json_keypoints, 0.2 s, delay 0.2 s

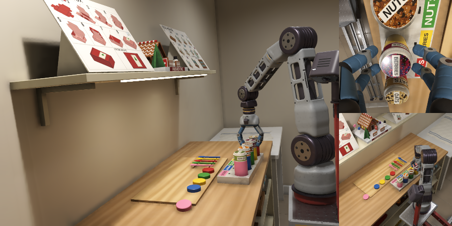R 579 -253 114, 1 0 -100, 100 -6 1, 58, tips 19 -37 147, 18 37 147, -18 38 146, -18 -36 147. Base. Camera 376 1289 467, 37 -92 -11, -93 -37 -9
{"arm": {"points": [578.3, -252.5, 234.2, 540.4, -250.4, 114.0, 617.8, -255.2, 114.5], "thumb": [18.5, -36.7, 146.7], "index": [18.4, 36.9, 146.7], "middle": [-18.4, 37.7, 146.3], "ring": [-18.4, -36.3, 146.6]}, "base": [0.0, 0.0, 0.000]}

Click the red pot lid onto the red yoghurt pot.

{"arm": {"points": [578.8, -251.9, 242.8, 537.0, -249.6, 122.5, 622.1, -254.9, 123.0], "thumb": [17.5, -40.4, 146.6], "index": [18.4, 40.2, 146.7], "middle": [-18.4, 40.1, 146.3], "ring": [-18.4, -40.7, 146.5]}}
